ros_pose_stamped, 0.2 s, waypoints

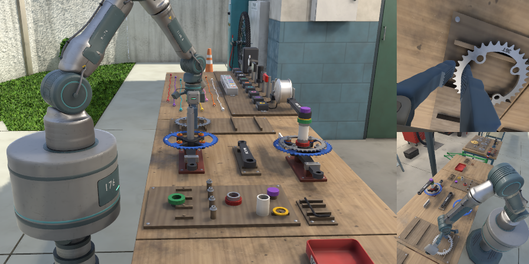R 328 407 14, 1 -2 -100, -30 95 -2, 17. Base. Camera 756 -1114 513, -25 92 -32, 97 26 0
pose: {position: {x: 0.3280, y: 0.4065, z: 0.0136}, orientation: {x: -0.152, y: 0.988, z: -0.012, w: 0.003}}
gripper: {position: 0.0172}
base: {forward: 0.0000, left: 0.0000, turn_left: 0.000}

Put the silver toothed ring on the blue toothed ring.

pose: {position: {x: 0.3279, y: 0.4069, z: 0.0242}, orientation: {x: -0.151, y: 0.988, z: -0.015, w: 0.003}}
gripper: {position: 0.0077}
base: {forward: 0.0000, left: 0.0001, turn_left: 0.000}
